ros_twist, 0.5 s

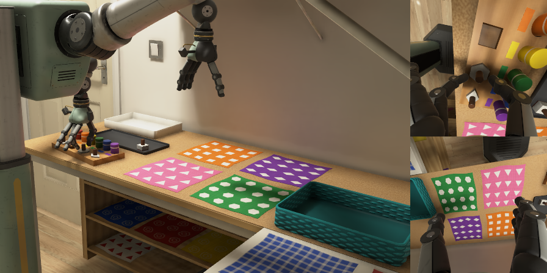R 380 -363 1110, 0 1 -100, 1 100 1, 126, tips 0 -75 145, 23 74 147, 0 74 147, -23 74 147. L 298 148 836, 0 0 -100, 100 9 0, 37, tips 0 28 145, 23 -102 129, 0 -27 147, -23 -103 129. Base. Camera -724 -1275 1373, 75 60 -28, 64 -77 3

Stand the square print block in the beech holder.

right_twist: {linear: {x: -0.001, y: 0.000, z: 0.000}, angular: {x: 0.00, y: 0.00, z: 0.00}}
right_gripper: {position: 0.126}
right_thumb: {thumb_x: 0.000, thumb_y: 0.000, thumb_z: 0.000}
right_index: {index_x: 0.000, index_y: 0.000, index_z: 0.000}
right_middle: {middle_x: 0.000, middle_y: 0.000, middle_z: 0.000}
right_ring: {ring_x: 0.000, ring_y: 0.000, ring_z: 0.000}
left_twist: {linear: {x: 0.081, y: -0.035, z: 0.074}, angular: {x: 0.01, y: 0.00, z: -0.07}}
left_gripper: {position: 0.037}
left_thumb: {thumb_x: 0.000, thumb_y: 0.000, thumb_z: 0.000}
left_index: {index_x: 0.000, index_y: 0.000, index_z: 0.000}
left_middle: {middle_x: 0.000, middle_y: 0.000, middle_z: 0.000}
left_ring: {ring_x: 0.000, ring_y: 0.000, ring_z: 0.000}
cmd_vel: {linear: {x: 0.000, y: 0.000}, angular: {z: 0.000}}
